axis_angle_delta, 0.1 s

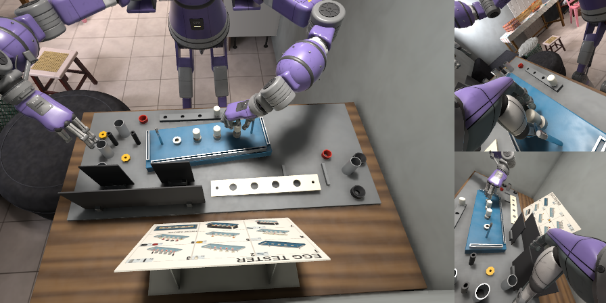R 593 -317 234, 0 0 -100, 53 85 0, 96, tips 15 -12 123, 23 106 124, 6 106 125, -10 40 66. L 498 130 105, 0 1 -100, 28 96 1, 27, tips 15 -24 124, 24 -66 125, 6 -67 125, -10 -43 56. Base. Camera 989 58 797, -49 4 -87, 6 100 1

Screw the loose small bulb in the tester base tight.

right position: 0.0 0.0 0.0; thumb: 0.0 0.0 0.0; index: 0.0 0.0 0.0; middle: 0.0 0.0 0.0; ring: 0.0 0.0 0.0
left position: 0.0 0.0 0.1; rotation: -0.03 -0.01 1.00 24.9; gripper: 2.9; thumb: 0.0 0.1 0.0; index: 0.0 -0.2 0.0; middle: 0.0 -0.2 0.0; ring: 0.0 0.2 0.5
base: 0.0 0.0 0.0
